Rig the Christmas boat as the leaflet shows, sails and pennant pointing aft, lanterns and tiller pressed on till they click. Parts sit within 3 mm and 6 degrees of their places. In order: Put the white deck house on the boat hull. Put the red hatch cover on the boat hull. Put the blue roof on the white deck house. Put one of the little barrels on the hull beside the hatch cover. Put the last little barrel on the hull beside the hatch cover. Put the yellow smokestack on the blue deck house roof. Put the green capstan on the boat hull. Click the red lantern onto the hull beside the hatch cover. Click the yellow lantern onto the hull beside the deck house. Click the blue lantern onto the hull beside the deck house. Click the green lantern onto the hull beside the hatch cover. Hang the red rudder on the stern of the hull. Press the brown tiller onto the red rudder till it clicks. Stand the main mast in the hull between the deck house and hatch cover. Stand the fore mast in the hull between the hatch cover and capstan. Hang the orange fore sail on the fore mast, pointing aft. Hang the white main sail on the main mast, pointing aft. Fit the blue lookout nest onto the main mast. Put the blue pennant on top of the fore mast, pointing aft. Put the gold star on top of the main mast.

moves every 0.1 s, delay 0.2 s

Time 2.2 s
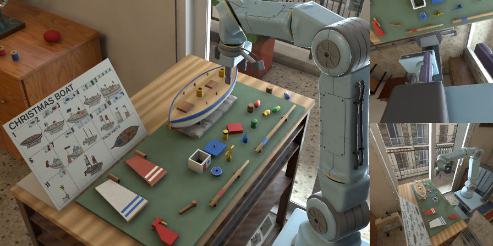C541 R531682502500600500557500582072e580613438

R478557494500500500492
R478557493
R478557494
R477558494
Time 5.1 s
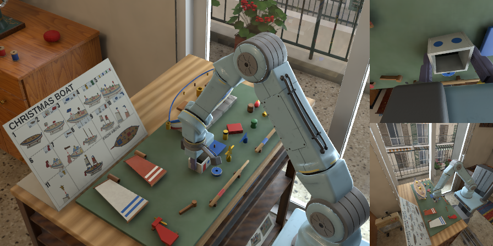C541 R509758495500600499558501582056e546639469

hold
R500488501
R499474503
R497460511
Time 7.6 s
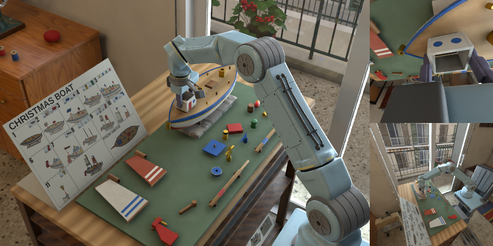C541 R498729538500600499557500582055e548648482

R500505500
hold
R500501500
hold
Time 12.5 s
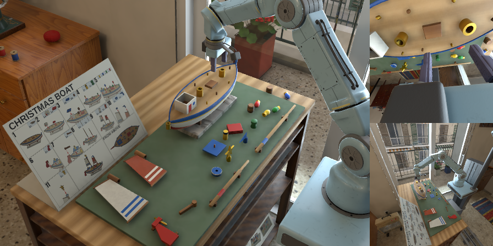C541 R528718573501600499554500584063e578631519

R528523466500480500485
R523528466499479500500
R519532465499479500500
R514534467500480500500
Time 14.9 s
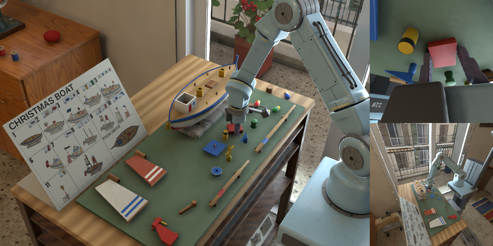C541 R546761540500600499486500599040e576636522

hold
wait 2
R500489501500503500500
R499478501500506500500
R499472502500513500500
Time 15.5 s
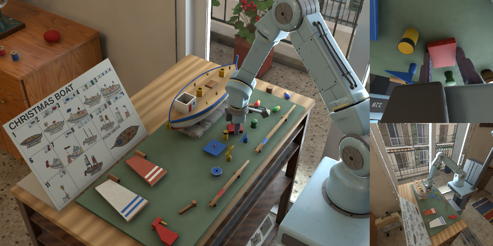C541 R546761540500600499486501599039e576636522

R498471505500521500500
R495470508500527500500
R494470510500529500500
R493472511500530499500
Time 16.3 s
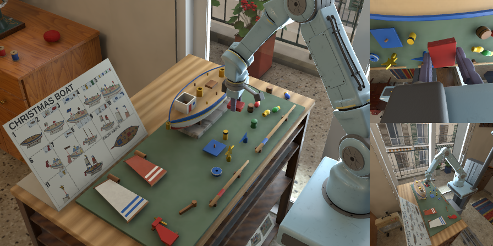C541 R542737546500600499550500587039e580623511

R488485520500531500500
R487490521500531500500
R486494522500531500500
R486497523500531500500
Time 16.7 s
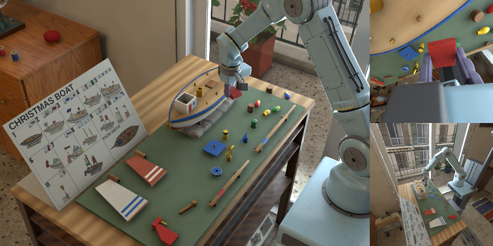C541 R538728553500600499585500553039e577622507

R485499524500531500500
R485499525500531500500
R484499525500530500500
R484498526500529500500
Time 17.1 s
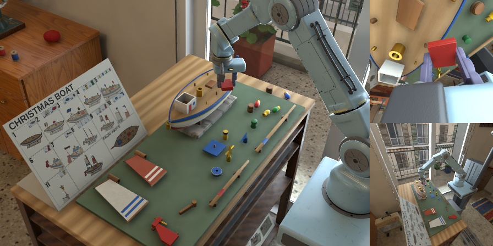C541 R531727563500600499600500507039e569628509

R484498526500528501500
R487503522500523501500
R490509517500519500500
R493515510500514500500
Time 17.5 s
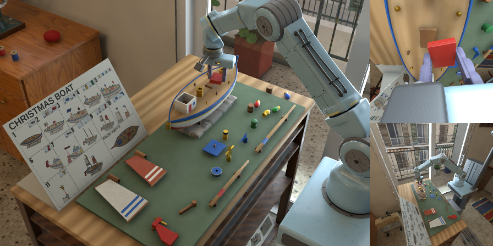C541 R524726575500600499593500463039e562637513

R497516504500509500500
R500510501500505500500
hold
R500500500
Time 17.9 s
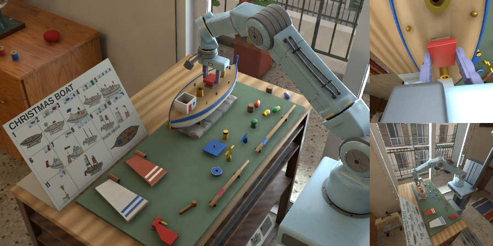C541 R521731580499600499582500443039e558645517

hold
hold
R500501500502500500500
R501503500503500499500
R500504500
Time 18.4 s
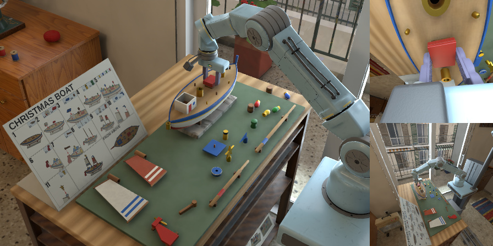C541 R521732580499600499581500442039e558646517

R500505500
R500505500
R500506500
hold
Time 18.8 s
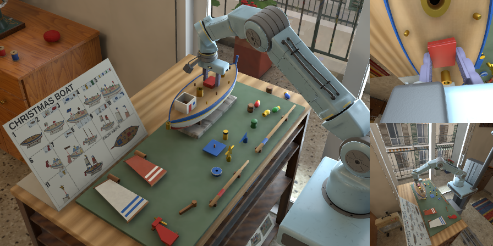C541 R521734580500600501582500442039e557646516

hold
R500501500500500500510
R500500501500500500508
R499499501
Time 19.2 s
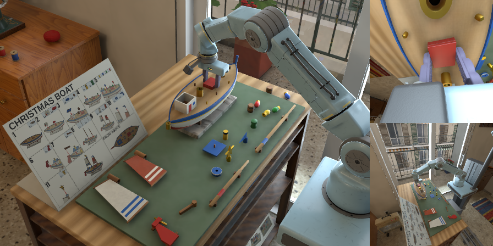C541 R521735580500600501581500442039e557646516

R498497501
R499488501
R500477499
R500472491
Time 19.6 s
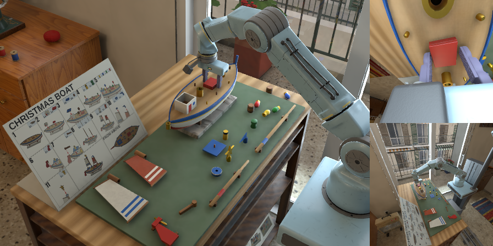C541 R521734580500600501581500442047e557647516

R500475480
R499487464e505472476
R499498451500500500517
R498503442
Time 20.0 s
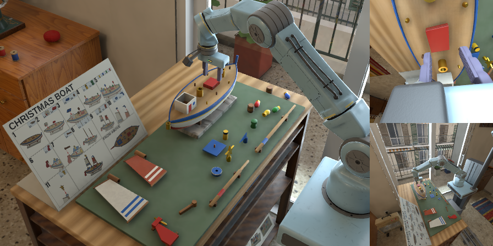C541 R521724576500600501581501442047e559639511

R498504439499500500500
R499508443
R499515447
R499526454
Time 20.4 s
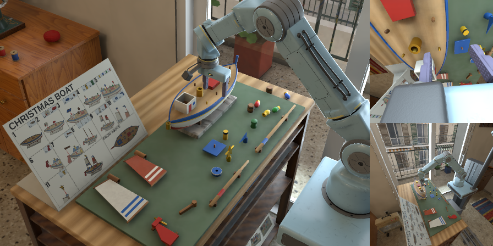C541 R520724552500600501581501442064e560627497

R499536460
R499543468499500500500
R499544477
R500538487
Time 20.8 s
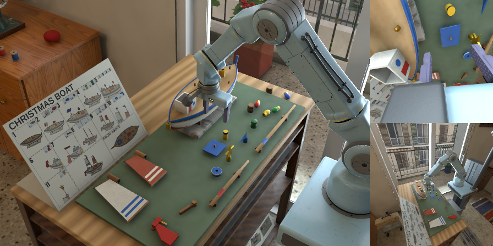C541 R520735531500600501581500442064e557625488

R500528494
R500515498
hold
hold
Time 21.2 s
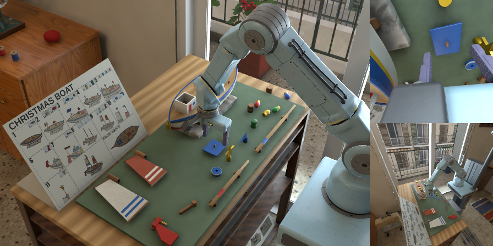C541 R520752524500600500581500442064e550632490

hold
R501506500
R501513500500499500500
R501516500
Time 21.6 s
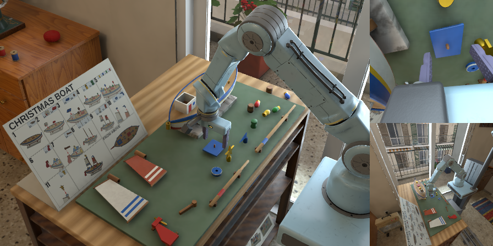C541 R520753524500600500581500442064e549633491

R501514500
R501510499
R501507499
R501503499
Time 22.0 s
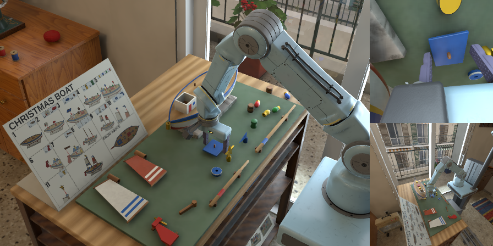C541 R521759524500600500582500442064e547637493

R501501500
hold
R500500500500500500480
hold
hold
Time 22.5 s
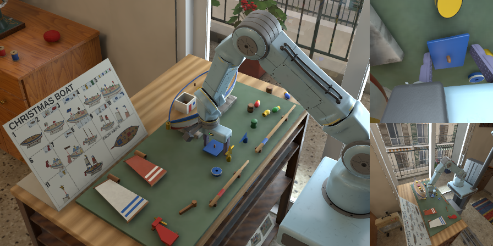C541 R521761524500600500582500442064e547638494

hold
hold
hold
R500487500
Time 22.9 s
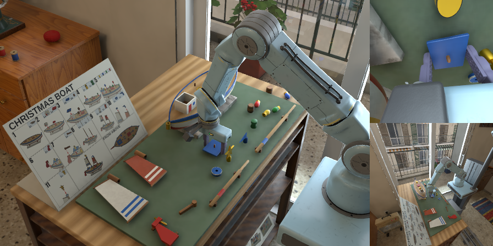C541 R521761524500600500582500442055e547638494

R498473501
R494457505
R490448510
R486442515
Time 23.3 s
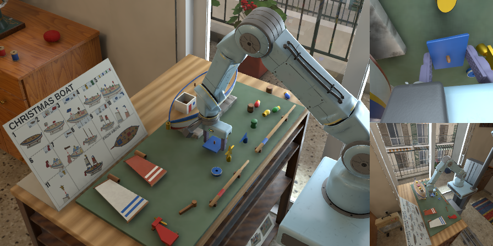C541 R521755524500600500582500442055e549634492

R482442519
R478450522
R476461524
R473475529
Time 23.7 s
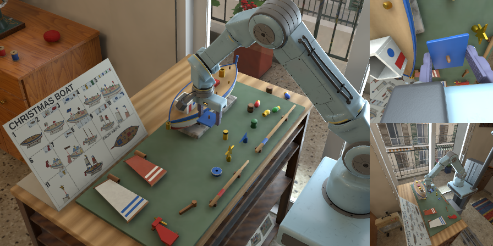C541 R515730530500600500582500442055e556625485

R471488530
R472498528
R477503523
R486511514
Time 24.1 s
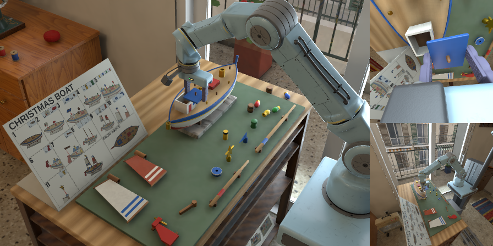C541 R503718541500600500582500442055e553629489

R494517506
R499511501
hold
R500500500
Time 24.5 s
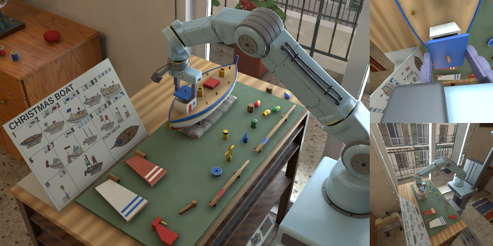C541 R496722548500600500582500443055e548637495

hold
hold
hold
R501501499
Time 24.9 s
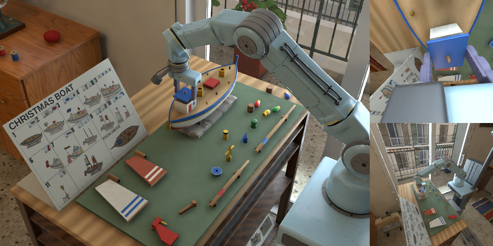C541 R496723548500600500582500442055e548638495

R501502499
R500503499
R500504499499500500500
R500504500
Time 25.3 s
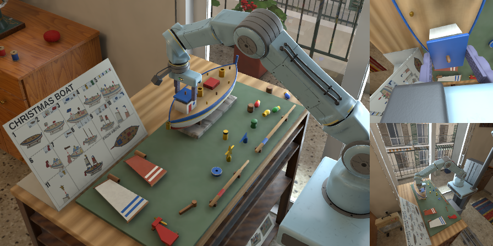C541 R497724548500600500582500443055e548638495

R500504500
R500504500
R500504500
R500503500
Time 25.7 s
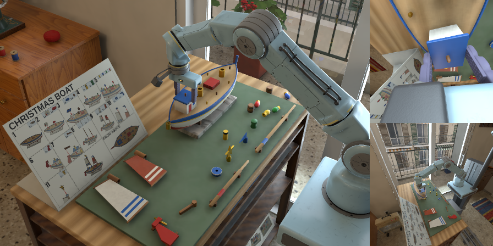C541 R496726548500600499582500443055e547638495

R500502500
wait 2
R500500500500500500510
R500500500500500500508
R499499500
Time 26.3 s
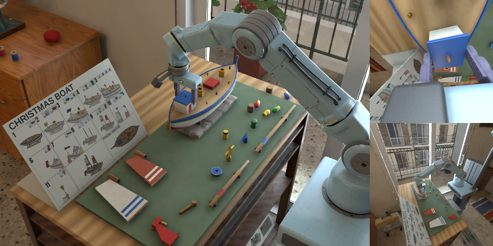C541 R496726548500600499582500443055e547639496

R498497501
R499487501
R501476502
R509473506
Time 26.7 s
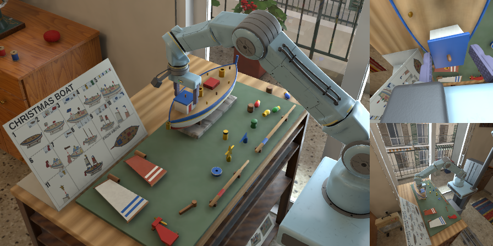C541 R496726548500600499582500443063e547639495

R519479512
R532494522
R542507529500500500470
R550515534
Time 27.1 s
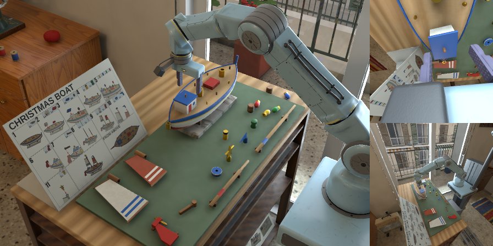C541 R500716551500600499582500443063e551634495

R553516535
R554517536e524500528
R552517535
R554517536
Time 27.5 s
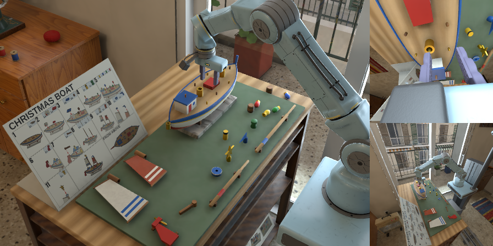C541 R521721565499600499582500443035e560632504

R553517535
R552517535500501500500
R553517536
R554516536
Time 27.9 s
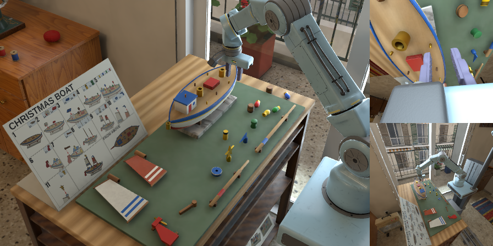C541 R544729581499600499582500443033e570634517

R552517535
R547518531
R540520527
R529528519
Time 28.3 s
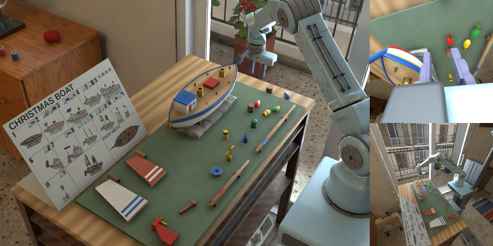C541 R567736597499600499581500442033e581641530

R516536511
R507536505
R502528501
R500516499
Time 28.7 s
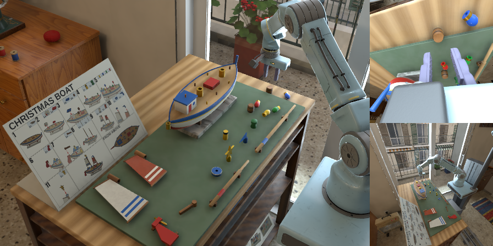C541 R580748606499600499582500442033e588651539

hold
hold
hold
hold
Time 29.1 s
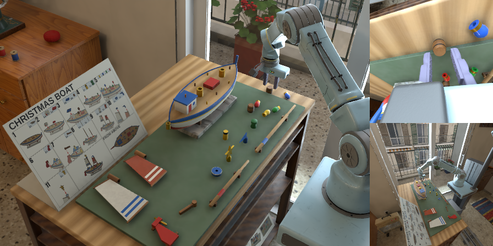C541 R581756606499600499581500442033e588656542

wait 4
R500506500501501499500
R501511500
R500514500
R501513500500501500500
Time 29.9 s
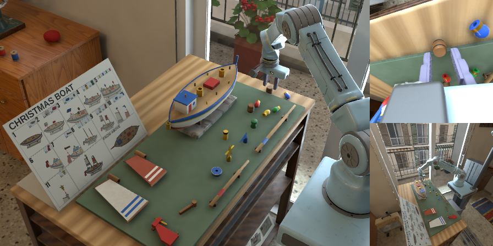C541 R581758606500600500581500441033e587656542

R501510500
R501507499
R501503499
hold
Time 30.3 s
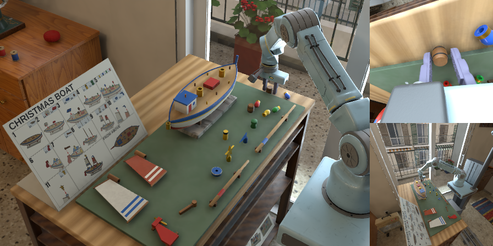C541 R581763606500600500580500441033e587660543

hold
R500500500500500500480
hold
hold
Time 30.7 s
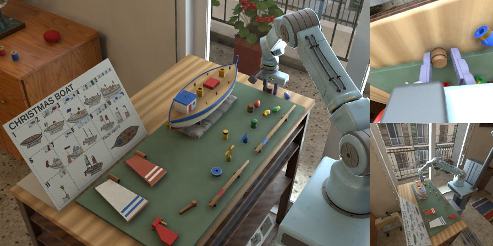C541 R581763606500600500580500441032e587660543

hold
hold
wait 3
R500487499500499500500
R499475495500498501500
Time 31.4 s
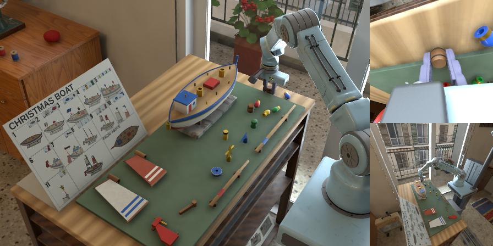C541 R581763606500600500580500441024e587660543

R498473483500496501500
R497480470499495500500
R492485461499493500500
R485487457500492500500
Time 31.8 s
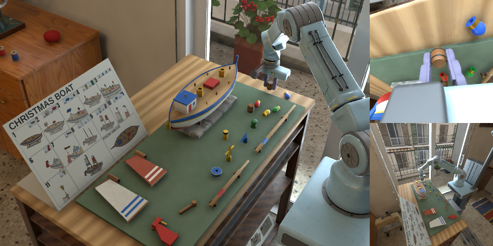C541 R581755602499600500582501443024e588652540

R474485456500491499500
R464480457500489499500
R458477462499488500500
R455475466499488500500
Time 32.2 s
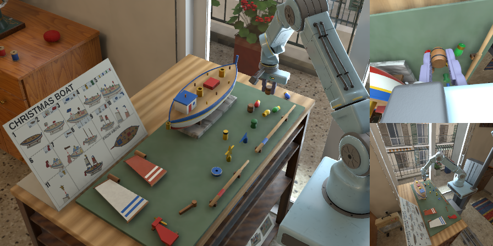C541 R574748584499600500589501454024e584638529

R451474471499487500500
R450473476500488500500
R448472484500489500500
R447472490500490500500
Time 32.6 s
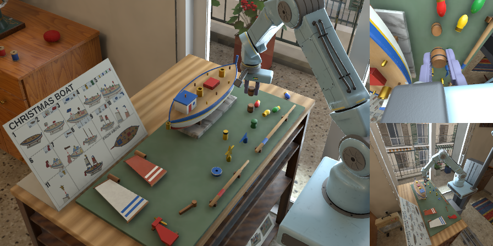C541 R555737568500600500596500471024e576629515

R452479494500491500500
R463489496500494500500
R477504498499496500500
R489515500500497500500
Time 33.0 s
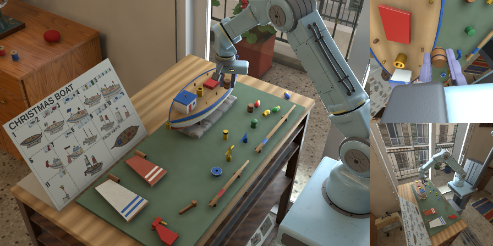C541 R533726563500600500599500486024e568627507

R496514501
R499505500500500501500
hold
hold
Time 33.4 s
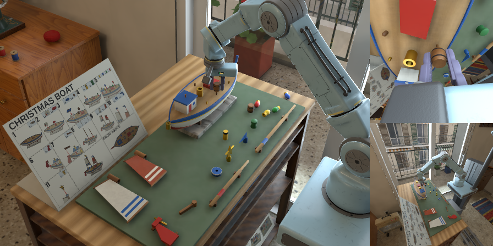C541 R526730562500600500600500491024e564631508

hold
R500501500
R501503501501500500500
R501504501
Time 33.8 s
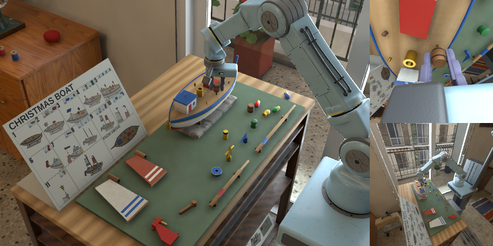C541 R526730562500600499600500491024e564631508

R500504500
R500504500
R500505500
R500504500
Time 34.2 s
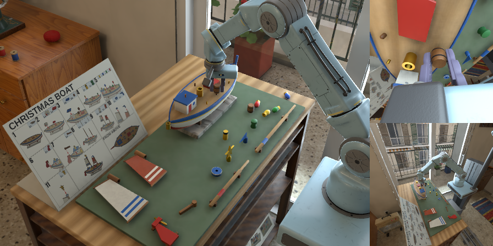C541 R526732562500600500600500491024e564632509

R500504500
R500504500
R500504500
hold
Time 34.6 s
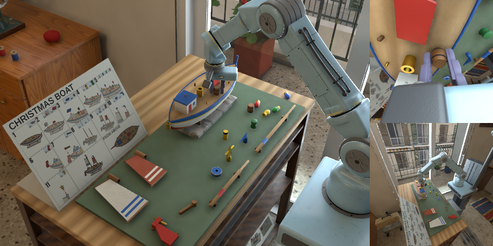C541 R526733562500600500600500491024e563633509

R500501500
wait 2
R500500500500500500510
R499500500500500500508
R498499500
